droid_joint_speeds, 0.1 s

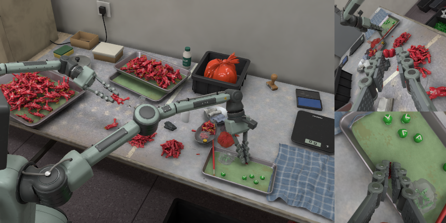R joints 97 33 101 28 -136 -86 -88, 445 -779 26, -41 -29 -87, -50 86 -5, 5. L joints 108 -1 -126 55 -152 -65 -132, 572 -244 164, -37 -89 -27, -74 45 -49, 20. Torso joints 218. Camera -468 -597 979, 76 10 -64, 14 -99 1

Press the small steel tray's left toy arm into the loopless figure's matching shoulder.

[0.00, 0.00, 0.00, 0.00, 0.00, 0.00, 0.00, 1.00, 0.00, 0.00, 0.00, 0.00, 0.00, 0.00, 0.00, 1.00, 0.000]
